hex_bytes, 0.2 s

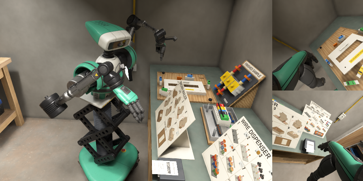R -14 517 714, 0 100 0, 89 0 -45, 96, tips 15 -12 123, 21 106 124, 4 106 125, -13 107 122, -28 104 102. L 210 520 1448, 0 100 -1, -25 -1 -97, 37, tips 15 -11 124, 15 -82 125, 7 -43 74, -10 -40 66, -21 -39 60. Base. Camera 826, 1 49 87, 100 -3 0

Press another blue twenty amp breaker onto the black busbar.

8008008008008008000008008008008008008008008008008008008008008008008008008008008008009D98008008008008008008008008008008008008008008008447C3925
